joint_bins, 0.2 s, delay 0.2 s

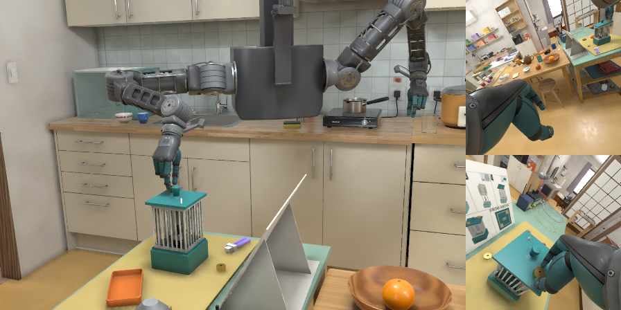R joints 109 90 -121 129 -132 67 -108, 457 -403 241, -1 0 -100, 92 -39 -1, 15, tips 16 25 124, 15 66 126, 7 45 63, -10 42 57. L joints -17 147 -116 120 49 84 23, -18 545 332, -3 -17 -98, -99 17 0, 23, tips 15 -20 124, 15 -73 125, 7 -43 74, -10 -40 66. Torso joints 388. Base. Camera 1830 -352 644, -97 9 -23, 10 99 -3

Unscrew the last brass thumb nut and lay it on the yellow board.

128 95 129 107 162 176 212 49 128 128 128 128 128 128 128 128 131 128 126 132 128 129 127 128 127 129 129 62 128 128 128 128 128 128 128 128 128 128 128 128 125 128 128 128
